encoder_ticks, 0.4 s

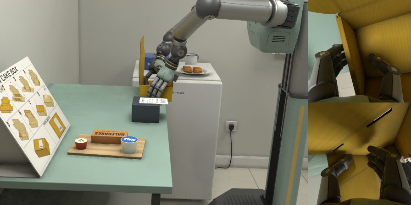R joints 80 44 -112 92 -14 12 -1, 601 -63 35, 25 74 -63, -82 51 27, 38, tips 0 -28 145, 23 28 147, 0 28 147, -23 28 147. L joints 97 22 -122 102 -55 -23 -126, 580 106 26, 40 1 -92, -35 -92 -16, 49, tips 0 32 144, 23 -34 147, 0 -34 146, -23 -35 147. Torso joints 799. Base. Camera 635 1939 559, -2 -95 -30, -100 1 4
2963,2547,769,3100,1887,2188,2035,38,0,-28,145,23,28,147,0,28,147,-23,28,147,3157,2303,661,3212,1417,1792,619,49,0,32,144,23,-34,147,0,-34,146,-23,-35,147,799,0,0,2048

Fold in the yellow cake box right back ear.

2993,2649,787,3220,1844,2172,2107,44,0,-32,145,23,30,147,0,30,147,-23,30,147,3141,2281,650,3191,1412,1777,628,67,0,50,147,23,-35,147,0,-35,146,-23,-35,147,798,0,0,2049
